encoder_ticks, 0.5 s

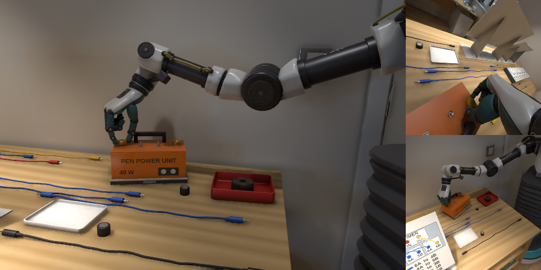R joints 62 30 47 42 -81 -43, 638 -461 930, 0 0 -100, 91 41 0, 11, tips 14 28 125, 15 65 126, 7 43 74, -10 40 66, -21 39 59. Torso joints 322. Base. Camera 540 362 1138, -15 -96 -23, -99 14 3
2748,2387,2580,2520,1127,1556,11,14,28,125,15,65,126,7,43,74,-10,40,66,-21,39,59,322,0,0,2048

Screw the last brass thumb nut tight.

2609,2311,2802,2149,1165,2194,0,16,44,120,17,48,120,7,43,69,-10,40,60,-20,39,55,322,0,0,2048
